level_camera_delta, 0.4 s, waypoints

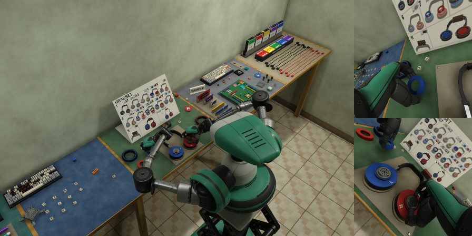R 81 1391 1230, -3 100 1, -84 -3 54, 21, tips 17 21 107, 17 70 108, 7 44 67, -10 41 59, -21 41 54. L -162 1375 1146, 0 100 1, 95 1 -30, 51, tips 14 -13 124, 24 -79 125, 6 -79 125, -10 -40 61, -21 -40 55. Base. Camera 1426, 0 70 72, 100 0 0

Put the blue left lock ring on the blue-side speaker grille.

R500500500500500500496t500501499i501495498m500500500r500500500l500499501 L500480500500500500485t501487499i499507499m500506499r500499496l500499497 B500500500
